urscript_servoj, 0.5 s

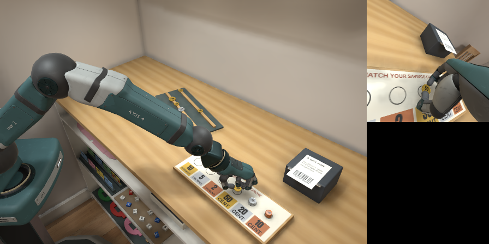R joints 3 42 87 15 0, 729 -15 24, 0 0 -100, 100 -4 0, 9, tips 18 30 107, 18 63 108, 6 45 63. Torso joints 553. Camera 605 -563 694, -3 80 -60, 100 0 -6
servoj([0.0454, 0.7308, 1.5121, 0.2531, -0.0022])
rq_move(231)
set_thumb([0.018, 0.030, 0.107])
set_index([0.018, 0.063, 0.108])
set_middle([0.006, 0.045, 0.063])
set_torso([0.553])

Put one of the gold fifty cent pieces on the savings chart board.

servoj([0.0473, 0.7495, 1.5186, 0.2289, -0.0038])
rq_move(235)
set_thumb([0.018, 0.030, 0.106])
set_index([0.018, 0.062, 0.108])
